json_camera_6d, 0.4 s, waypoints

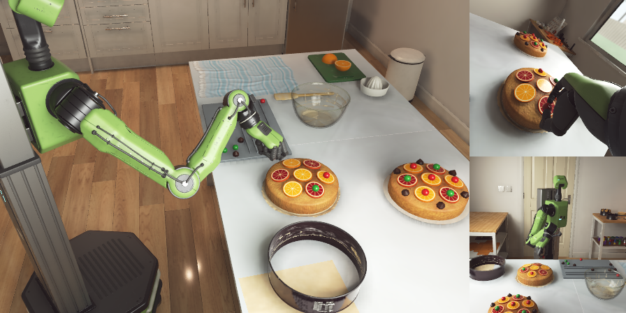R 119 8 1323, 10 78 62, 83 27 -48, 6, tips 18 31 107, 18 61 108, 7 43 67, -10 41 59. Base. Camera 907, 0 -80 -61
{"arm": {"position": [0.119, 0.008, 1.323], "rotation": [0.545, -0.563, 0.622, 0.832, 0.272, -0.483], "gripper": 0.006, "thumb": [0.018, 0.031, 0.107], "index": [0.018, 0.061, 0.108], "middle": [0.007, 0.043, 0.067], "ring": [-0.010, 0.041, 0.059]}, "base": [0.000, 0.000, 0.000]}

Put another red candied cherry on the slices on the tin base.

{"arm": {"position": [0.156, 0.047, 1.272], "rotation": [0.799, -0.450, 0.400, 0.590, 0.457, -0.665], "gripper": 0.000, "thumb": [0.018, 0.033, 0.105], "index": [0.019, 0.057, 0.107], "middle": [0.007, 0.043, 0.066], "ring": [-0.010, 0.041, 0.059]}, "base": [0.000, 0.000, 0.000]}
